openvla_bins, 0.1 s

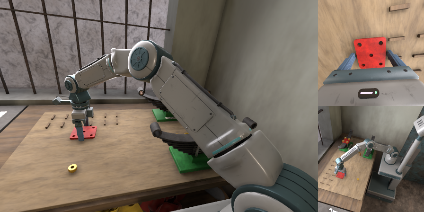R -340 112 686, -11 89 43, -22 -45 87, 98. Base. Camera 462, 11 -89 -44

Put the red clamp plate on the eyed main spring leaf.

129 128 128 128 130 129 171 128 128 128
